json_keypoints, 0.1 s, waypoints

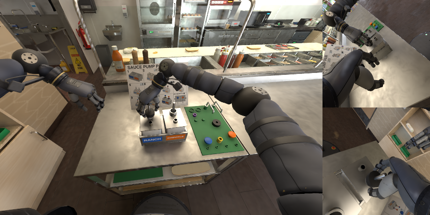R 495 80 168, 0 0 -100, -55 83 0, 51, tips 15 14 124, 24 80 125, 7 80 126, -10 40 66, -21 39 59. L 441 322 231, -1 0 -100, -10 100 0, 44, tips 15 -17 124, 23 -76 126, 6 -77 125, -10 -40 66, -21 -39 59. Base. Camera 132 4 562, 71 4 -71, 5 -100 0
{"right": {"points": [494.7, 80.5, 287.6, 514.2, 50.9, 167.5, 474.8, 110.0, 167.6], "thumb": [15.0, 13.6, 124.3], "index": [24.0, 79.7, 125.4], "middle": [6.7, 79.5, 125.6], "ring": [-9.8, 40.0, 66.0], "little": [-21.1, 38.7, 59.5]}, "left": {"points": [442.1, 321.1, 351.5, 437.9, 353.5, 231.6, 444.1, 289.6, 231.3], "thumb": [15.0, -17.3, 124.4], "index": [23.4, -76.3, 125.7], "middle": [5.8, -76.7, 125.4], "ring": [-10.0, -40.0, 65.9], "little": [-21.2, -38.8, 59.5]}, "base": [0.0, 0.0, 0.000]}

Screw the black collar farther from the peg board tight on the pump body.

{"right": {"points": [495.2, 81.2, 287.7, 524.5, 61.3, 167.7, 465.5, 100.8, 167.8], "thumb": [14.6, 12.5, 124.3], "index": [24.0, 79.0, 125.5], "middle": [6.8, 79.4, 125.6], "ring": [-9.8, 40.0, 66.1], "little": [-20.9, 38.8, 59.6]}, "left": {"points": [442.5, 320.9, 351.7, 438.1, 353.7, 231.9, 444.0, 289.2, 231.5], "thumb": [15.0, -16.7, 124.4], "index": [23.4, -76.4, 125.7], "middle": [5.8, -77.5, 125.4], "ring": [-10.1, -40.2, 65.5], "little": [-21.5, -39.5, 58.7]}}
